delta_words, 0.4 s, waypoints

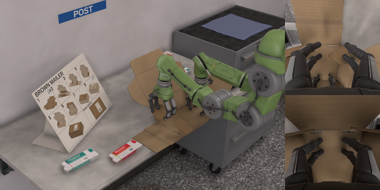R 274 1144 1787, 0 100 0, 72 0 -70, 49, tips 18 -33 147, 18 33 147, -18 32 147, -18 -34 146. L 88 1079 1655, -4 100 5, -71 -6 70, 60, tips 19 38 147, 18 -38 146, -18 -38 147, -18 38 147. Base. Camera 1161, 0 51 86, 100 0 0

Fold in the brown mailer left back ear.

R right 2 down 9 away 1 tipaway 0 close 1t500500500i500499501m500502501r500495501 L right 20 down 29 away 57 tipaway 0 open 1t500500500i500499500m500500499r500500500 B500500500
